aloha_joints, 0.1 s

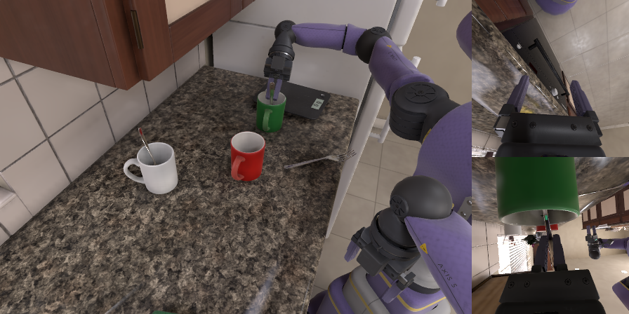R joints 76 115 -77 75 151 -89 -94, 218 -440 125, 49 62 -62, -80 60 -2, 9. L joints 95 28 -76 125 95 -102 107, 276 35 82, 4 1 -100, -18 98 0, 68. Torso joints 340. Camera 564 167 548, -28 -68 -68, -93 37 1
[1.654, 0.495, -1.334, 2.182, 1.652, -1.778, 1.865, 1.00, 1.335, 2.006, -1.347, 1.317, 2.631, -1.554, -1.642, 0.13, 0.340]

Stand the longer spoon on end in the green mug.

[1.654, 0.495, -1.334, 2.182, 1.652, -1.779, 1.865, 1.00, 1.349, 2.004, -1.382, 1.304, 2.650, -1.552, -1.673, 0.49, 0.340]
